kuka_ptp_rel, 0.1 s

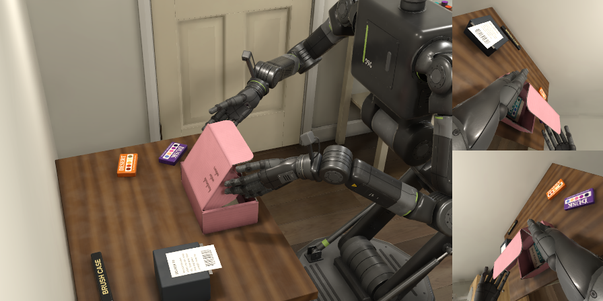R joints 9 43 -28 125 35 -34 119, 440 -89 951, 28 96 -6, 84 -27 -47, 29, tips 55 104 74, 27 144 97, 3 152 103, -17 138 105, -39 121 88. L joints 7 26 -12 121 49 -51 92, 462 89 959, 24 -97 -9, -85 -25 46, 30, tips 56 -104 74, 27 -143 97, 4 -154 101, -17 -138 104, -40 -123 85. Torso joints 300. Base. Camera 896 1161 1772, -26 -78 -57, -95 32 0

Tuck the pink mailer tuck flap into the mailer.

R: PTP_REL {A1 0.06, A2 2.89, A3 -1.29, A4 1.65, A5 0.20, A6 0.18, A7 -2.47}
R: GRIP(29.9)
R: SET_ring({ring_x 0.0, ring_y 1.4, ring_z -0.8})
L: PTP_REL {A1 3.73, A2 2.04, A3 -1.89, A4 -1.90, A5 2.91, A6 -1.54, A7 -4.34}
L: GRIP(29.2)
L: SET_ring({ring_x 0.2, ring_y -1.6, ring_z -1.1})
